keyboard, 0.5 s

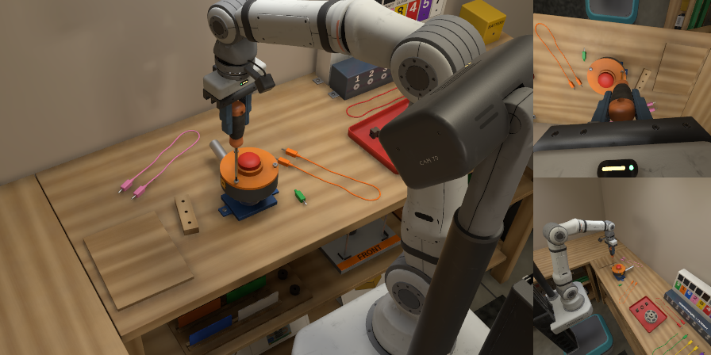R -39 798 941, 0 100 1, -74 0 -68, 31. Base. Camera 1920, 2 71 71, 100 -2 0

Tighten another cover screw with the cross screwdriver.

> e63 x10
